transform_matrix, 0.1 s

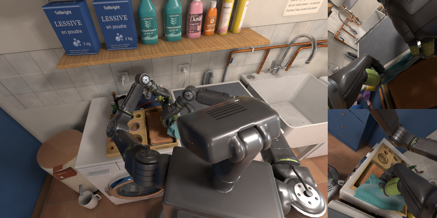R 361 215 118, 0 0 -100, -39 92 0, 2, tips 15 45 121, 20 62 125, 3 61 125, -13 56 122, -28 57 109. L 504 281 123, -1 0 -100, -38 92 0, 0, tips 17 -46 121, 20 -61 126, 4 -58 124, -12 -54 122, -28 -57 110. Base. Camera -153 95 788, 67 19 -72, 23 -97 -5
right matrix: -0.920 -0.391 -0.003 0.361 -0.391 0.920 0.003 0.215 0.002 0.004 -1.000 0.118; gripper: 0.002; thumb: 0.015 0.045 0.121; index: 0.020 0.062 0.125; middle: 0.003 0.061 0.125; ring: -0.013 0.056 0.122; little: -0.028 0.057 0.109
left matrix: -0.924 -0.382 -0.005 0.504 -0.382 0.924 0.001 0.281 0.004 0.003 -1.000 0.123; gripper: 0.000; thumb: 0.017 -0.046 0.121; index: 0.020 -0.061 0.126; middle: 0.004 -0.058 0.124; ring: -0.012 -0.054 0.122; little: -0.028 -0.057 0.110
base: 0.000 0.000 0.000

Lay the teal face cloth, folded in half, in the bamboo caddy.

right matrix: -0.920 -0.391 -0.001 0.355 -0.391 0.920 0.005 0.227 -0.001 0.005 -1.000 0.109; gripper: 0.000; thumb: 0.020 0.071 0.107; index: 0.020 0.042 0.117; middle: 0.005 0.050 0.121; ring: -0.013 0.054 0.121
left matrix: -0.924 -0.383 -0.005 0.500 -0.383 0.924 0.002 0.293 0.004 0.004 -1.000 0.113; thumb: 0.019 -0.070 0.108; index: 0.020 -0.040 0.117; middle: 0.005 -0.052 0.121
